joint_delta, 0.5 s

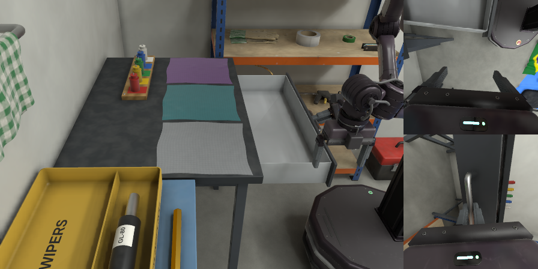R joints -14 31 -74 90 70 -9 -58, 309 -138 714, 91 -2 -41, 41 -1 91, 12. L joints -7 -1 6 116 -1 -109 -96, 401 259 846, 0 0 -100, -100 0 0, 110. Torso joints 757. Base. Camera 804 921 1422, -5 -81 -58, -100 5 1

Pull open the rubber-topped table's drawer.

R473501489504525518497488 L499500500501500500500500 B500500500
